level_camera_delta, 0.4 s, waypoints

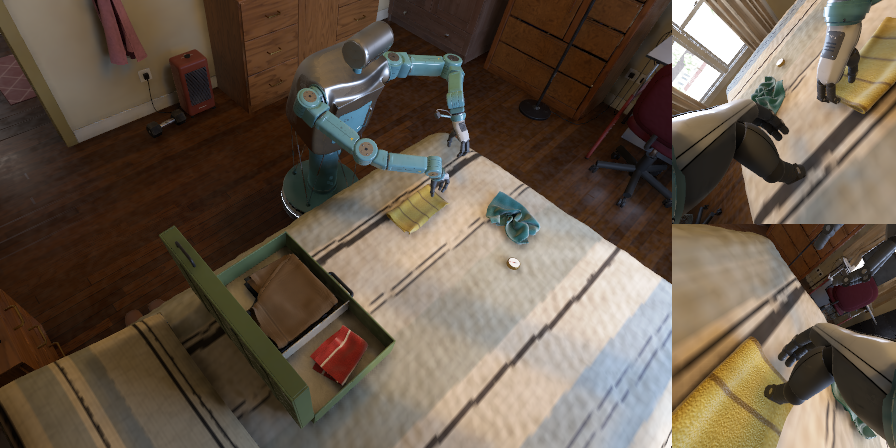R 553 1368 1271, 5 99 -15, 74 6 67, 44, tips 15 17 124, 21 76 125, 4 76 125. L 631 1262 1435, -2 100 3, -54 -4 84, 54, tips 15 -12 125, 21 -81 125, 4 -81 126. Base. Camera 1409, 6 79 61, 100 -7 0

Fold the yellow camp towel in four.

R505521501500500500499t500500500i500500500m500500500 L500501500500500500499t500500500i500500500m500500500 B500500500
